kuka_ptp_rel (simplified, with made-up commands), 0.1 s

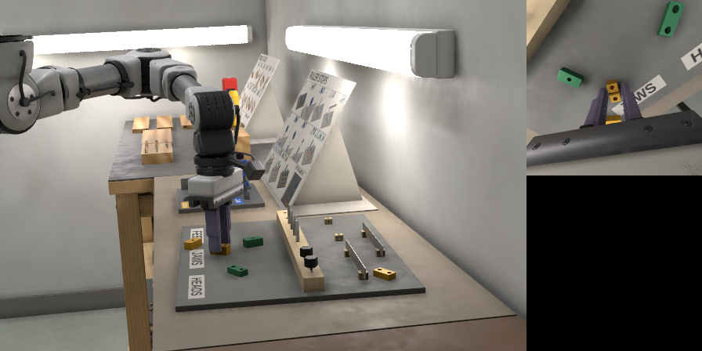R joints -52 94 97 131 92 82 -47, 589 -82 30, 0 0 -100, -54 -84 1, 23. Torso joints 623. Base. Camera 511 -1314 404, 12 97 -21, 99 -14 -5

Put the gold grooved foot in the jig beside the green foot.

GRIP(0.0)
